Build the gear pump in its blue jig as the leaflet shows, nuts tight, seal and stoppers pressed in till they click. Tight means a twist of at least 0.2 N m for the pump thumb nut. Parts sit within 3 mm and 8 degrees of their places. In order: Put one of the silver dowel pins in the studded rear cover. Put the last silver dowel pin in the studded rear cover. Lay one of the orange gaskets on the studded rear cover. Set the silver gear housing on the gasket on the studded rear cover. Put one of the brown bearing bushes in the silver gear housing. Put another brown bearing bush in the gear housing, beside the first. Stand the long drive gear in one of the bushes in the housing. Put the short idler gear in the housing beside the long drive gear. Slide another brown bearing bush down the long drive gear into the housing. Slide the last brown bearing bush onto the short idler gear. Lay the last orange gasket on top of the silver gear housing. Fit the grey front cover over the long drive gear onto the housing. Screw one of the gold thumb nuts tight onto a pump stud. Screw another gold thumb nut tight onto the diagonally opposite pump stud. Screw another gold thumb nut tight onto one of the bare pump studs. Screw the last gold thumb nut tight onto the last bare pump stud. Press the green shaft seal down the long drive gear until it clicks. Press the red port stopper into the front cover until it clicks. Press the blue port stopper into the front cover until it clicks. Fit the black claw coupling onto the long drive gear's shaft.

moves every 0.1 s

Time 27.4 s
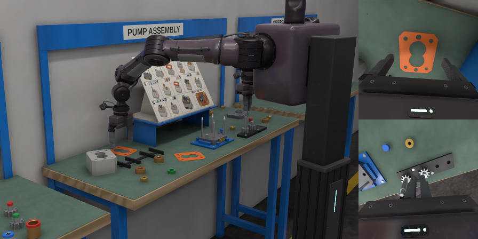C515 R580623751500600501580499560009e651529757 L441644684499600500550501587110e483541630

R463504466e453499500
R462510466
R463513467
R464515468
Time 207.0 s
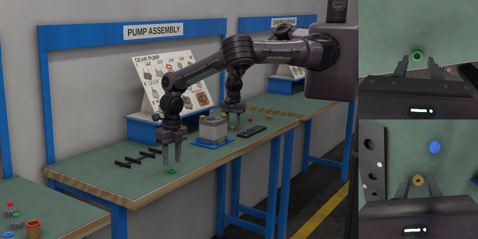C515 R567649764500600500407500536039e628537775 L494642624500600500579500561043e546537583

hold
R501499500500500500473
hold
hold
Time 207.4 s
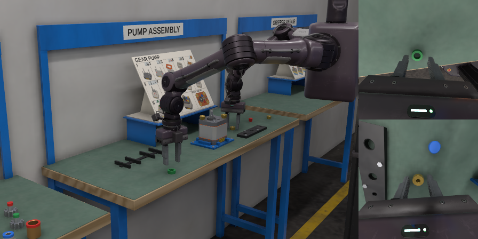C515 R567649764500600500407500536039e627537775 L494642624500600500579500561043e546537583

hold
hold
hold
hold
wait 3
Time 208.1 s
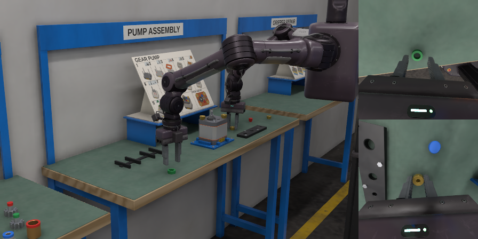C515 R567649764500600500407500536025e627537775 L494642624500600500579500561043e546537583

R500488498500498500500
R498475495500496500500
R492465488499493500500
R488460480499490500500
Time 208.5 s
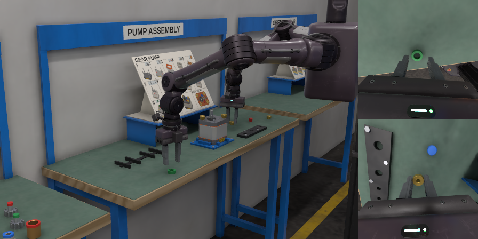C515 R565640761500600500405500531025e628532775 L494642624500600500579500561043e546537583

R484458475500489500500
R482458473500488500500
R481460472500488500500
R480463470500488500500
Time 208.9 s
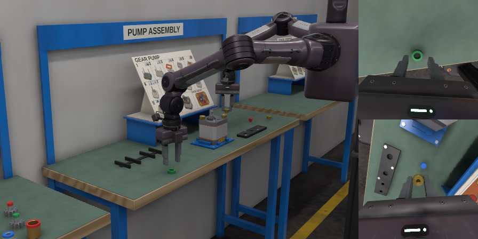C515 R556622750500600500401500513025e623522770 L494642624500600500579500561043e546537583

R477475465500488500500
R475488462500488500500
R475498463500489500500
R478503467500491500500
